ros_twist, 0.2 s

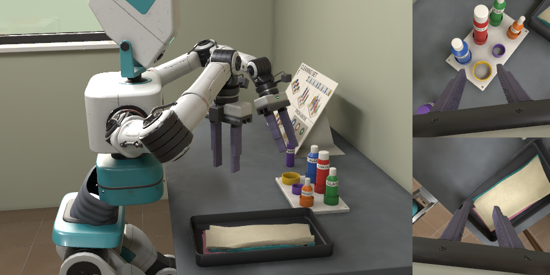R 292 -288 182, 0 0 -100, 64 -77 0, 48. L 527 -31 126, 27 -39 -88, -70 -71 10, 63. Base. Camera 105 -1472 654, 11 94 -32, 99 -12 -2

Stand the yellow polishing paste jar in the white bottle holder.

right_twist: {linear: {x: 0.000, y: 0.000, z: 0.000}, angular: {x: 0.00, y: 0.00, z: 0.00}}
right_gripper: {position: 0.048}
left_twist: {linear: {x: -0.009, y: 0.247, z: -0.006}, angular: {x: 0.04, y: 0.22, z: 0.46}}
left_gripper: {position: 0.067}
cmd_vel: {linear: {x: 0.000, y: 0.000}, angular: {z: 0.00}}
